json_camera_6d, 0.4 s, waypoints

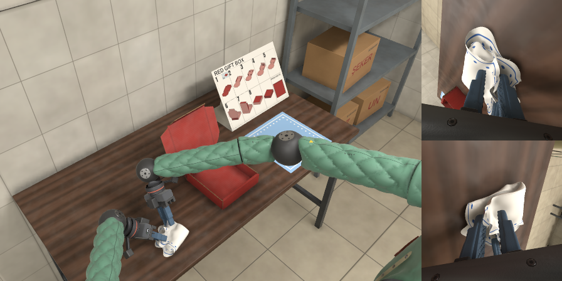R -155 300 1417, 33 93 17, 72 -14 -68, 18. L -177 347 1372, 67 39 63, -72 14 68, 18. Base. Camera 1214, 0 -74 -68
{"right": {"position": [-0.155, 0.300, 1.417], "rotation": [0.608, -0.347, 0.714, 0.720, -0.138, -0.681], "gripper": 0.018}, "left": {"position": [-0.177, 0.347, 1.372], "rotation": [-0.182, 0.910, -0.372, -0.720, 0.135, 0.681], "gripper": 0.018}, "base": [0.000, 0.000, 0.000]}

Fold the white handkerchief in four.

{"right": {"position": [-0.163, 0.279, 1.414], "rotation": [0.608, -0.348, 0.714, 0.720, -0.137, -0.680], "gripper": 0.021}, "left": {"position": [-0.193, 0.339, 1.359], "rotation": [-0.181, 0.911, -0.372, -0.719, 0.136, 0.682], "gripper": 0.021}, "base": [0.000, 0.000, 0.000]}
